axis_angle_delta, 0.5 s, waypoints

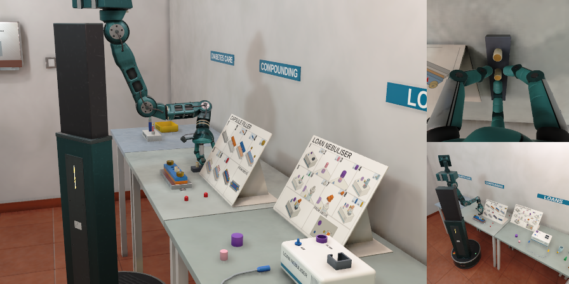R 321 -289 38, 4 -9 -100, 90 43 0, 24, tips 0 -20 152, 17 10 152, -17 10 152. Base. Camera -1369 -1661 655, 76 60 -23, 62 -79 0

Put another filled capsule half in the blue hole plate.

position: 0.0 0.0 0.0; gripper: 1.4; thumb: 0.0 0.6 0.0; index: -0.5 -0.3 0.0; middle: 0.4 -0.3 0.0
base: 0.0 0.0 0.0
